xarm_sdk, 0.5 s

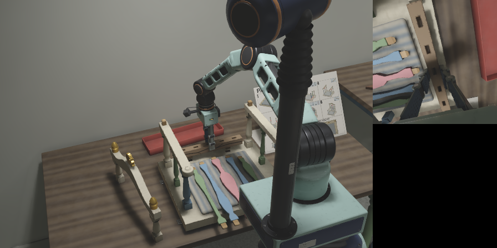R 639 49 67, 0 -6 -100, 100 0 0, 29. Base. Camera -749 570 1169, 79 -24 -56, -32 -95 -5
arm.set_servo_cartesian([639.1, 48.8, 66.9, 180.0, 3.3, 89.8])
arm.set_gripper_position(179)
base.move(0.0, 0.0, 0.0)

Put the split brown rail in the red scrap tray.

arm.set_servo_cartesian([639.6, 48.8, 170.5, 180.5, 3.2, 89.9])
arm.set_gripper_position(2)
base.move(0.0, -0.2, 0.0)
